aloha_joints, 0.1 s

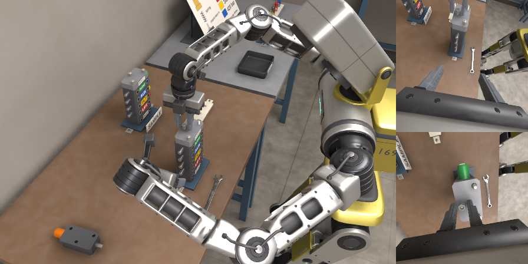R joints 114 2 -110 66 -61 84 158, 490 23 1064, 0 0 -100, -99 17 0, 24. L joints 72 47 -46 72 -69 106 -72, 489 244 1081, -14 -65 -75, -98 22 0, 79. Torso joints 424. Base. Camera 289 853 1856, 14 -71 -69, -98 -19 0
[1.261, 0.824, -0.807, 1.254, -1.202, 1.850, -1.251, 0.72, 1.989, 0.034, -1.912, 1.157, -1.058, 1.463, 2.762, 0.22, 0.424, 0.000, 0.000, 0.000]

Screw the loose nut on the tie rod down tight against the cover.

[1.261, 0.824, -0.807, 1.254, -1.202, 1.850, -1.251, 0.72, 1.988, 0.034, -1.911, 1.158, -1.060, 1.463, 2.754, 0.22, 0.424, 0.000, 0.000, 0.000]
